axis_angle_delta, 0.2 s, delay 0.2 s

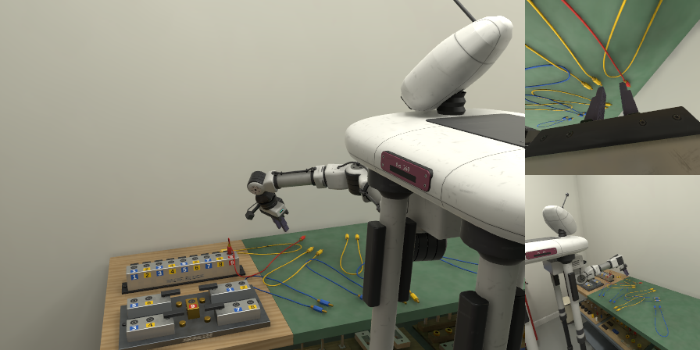R 879 130 111, 20 -45 -87, 92 39 1, 26. Base. Camera -588 589 774, 93 -24 -29, -26 -96 -2

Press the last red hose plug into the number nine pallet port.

position: 1.7 -3.0 -1.5; rotation: -0.60 -0.33 0.73 17.2
base: 0.0 0.0 0.0
